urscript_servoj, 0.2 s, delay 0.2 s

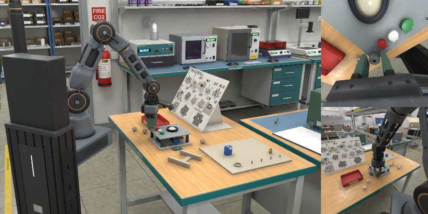R joints 45 19 128 0 33 -152, 310 -250 86, 1 -1 -100, -95 -30 0, 32. Torso joints 464. Base. Camera -1088 -962 666, 86 41 -30, 43 -90 0
servoj([0.7842, 0.3232, 2.2253, 0.0008, 0.5837, -2.6593])
rq_move(168)
set_torso([0.464])
set_base([0.000, 0.000, 0.0000])

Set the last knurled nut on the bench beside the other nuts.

servoj([0.7843, 0.3222, 2.2274, 0.0010, 0.5804, -1.7595])
set_base([0.000, 0.000, -0.0004])
